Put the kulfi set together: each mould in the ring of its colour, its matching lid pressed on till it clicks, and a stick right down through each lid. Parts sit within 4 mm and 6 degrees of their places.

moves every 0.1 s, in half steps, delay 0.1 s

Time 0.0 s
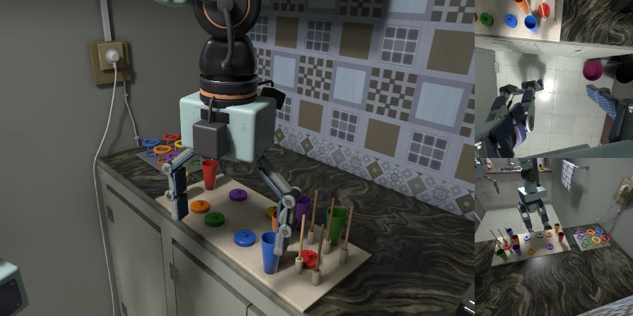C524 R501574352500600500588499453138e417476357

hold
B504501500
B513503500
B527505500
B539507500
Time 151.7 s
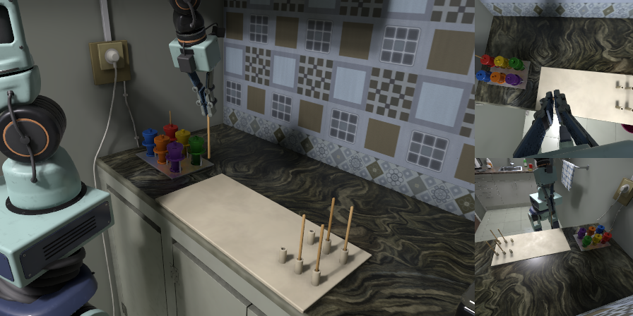C524 R484569479515594530590500457004e402472417

R437500586502466501500
R437500588502468501500
R439500587502470501500
R436500587502468501500
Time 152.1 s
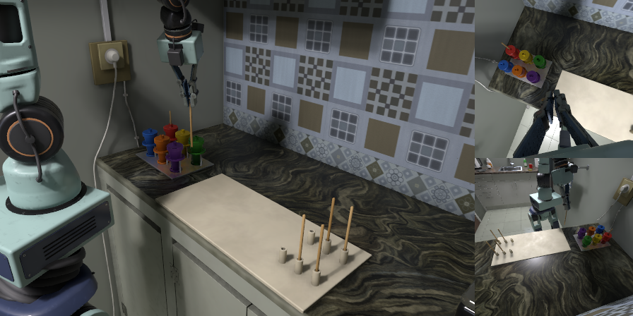C524 R470569498507594533598500481004e405472418

R436502587502470501500
R437502586503472500500
R437504588503474500500
R437504588502476501500
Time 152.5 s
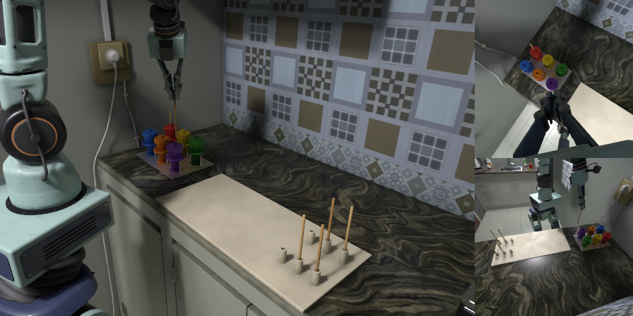C524 R456569518499594534600500503004e412472423

R437506588502476501500e550512543
R436506587502480501500e550514546
R437506586503484500500
R437510586503486500500
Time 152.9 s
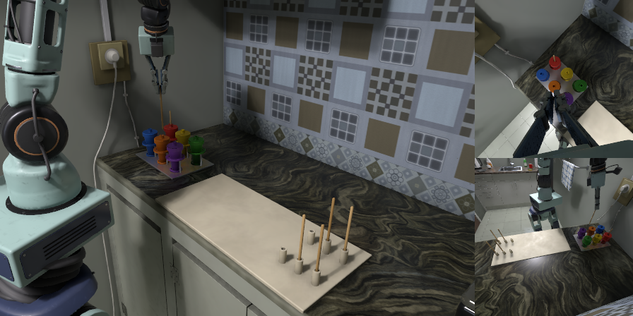C524 R442570537493594533598500519004e423475433

R441512581503490500500
R451512569502494501500
R462512554
R476512534
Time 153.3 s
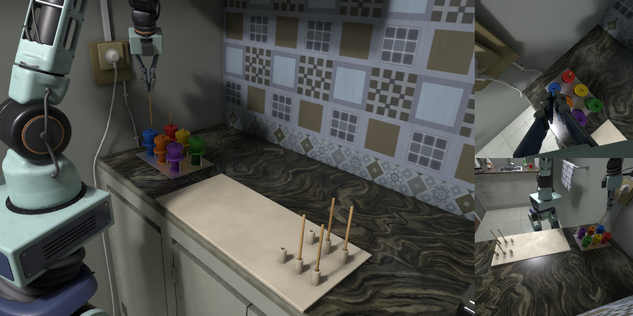C524 R431573554491594532597500526004e429480447

R487512518
R495506506
hold
hold
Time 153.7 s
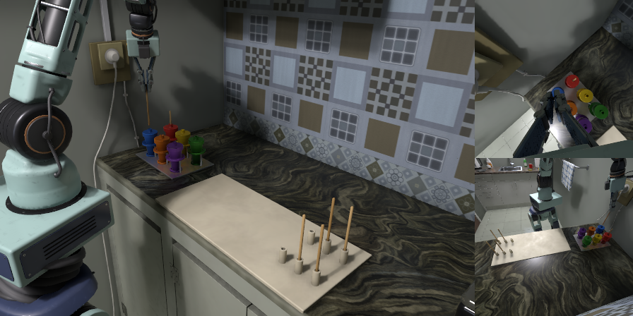C524 R428575558491594533597500526004e430482451

R500500500
R500502500
R502510501
R503520503
R502526501
